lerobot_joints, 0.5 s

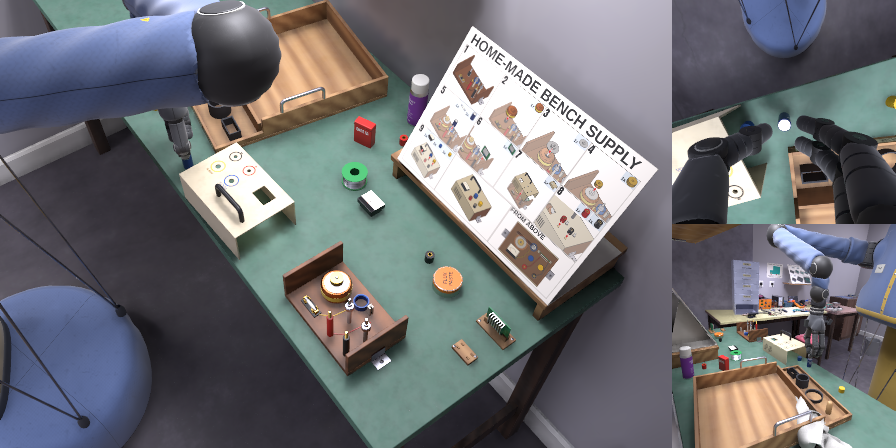R joints 98 12 -113 123 -68 -6 105, 518 60 78, 0 1 -100, -6 100 1, 30, tips 0 -27 177, 15 25 178, -15 26 178. Torso joints 738. Base. Camera 608 -993 1159, 13 58 -80, 98 -22 0
{"j1.pos": 97.7, "j2.pos": 11.9, "j3.pos": -113.3, "j4.pos": 123.2, "j5.pos": -67.6, "j6.pos": -5.8, "j7.pos": 105.3, "grip.pos": 20, "thumb_x.pos": 0.0, "thumb_y.pos": -26.8, "thumb_z.pos": 176.9, "index_x.pos": 15.2, "index_y.pos": 25.4, "index_z.pos": 178.0, "middle_x.pos": -15.2, "middle_y.pos": 25.7, "middle_z.pos": 178.1, "t1.pos": 738.0, "forward.pos": 0.0, "left.pos": 0.0, "turn_left.pos": 0.0}

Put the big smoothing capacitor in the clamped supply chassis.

{"j1.pos": 97.2, "j2.pos": 12.0, "j3.pos": -113.6, "j4.pos": 123.2, "j5.pos": -67.3, "j6.pos": -6.5, "j7.pos": 105.2, "grip.pos": 20, "thumb_x.pos": 0.0, "thumb_y.pos": -27.1, "thumb_z.pos": 177.0, "index_x.pos": 15.2, "index_y.pos": 25.3, "index_z.pos": 178.4, "middle_x.pos": -15.2, "middle_y.pos": 25.2, "middle_z.pos": 178.6, "t1.pos": 738.0, "forward.pos": 0.0, "left.pos": 0.0, "turn_left.pos": 0.0}
